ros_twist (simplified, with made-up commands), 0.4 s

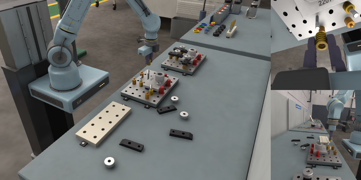R 398 280 143, 0 0 -100, -16 -99 0, 19. Base. Camera 871 -672 667, -42 72 -56, 86 51 0

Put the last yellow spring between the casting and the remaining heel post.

twist: {linear: {x: -0.003, y: 0.009, z: -0.063}, angular: {x: 0.00, y: 0.00, z: 0.00}}
gripper: {position: 0.000}
cmd_vel: {linear: {x: 0.000, y: 0.000}, angular: {z: 0.000}}
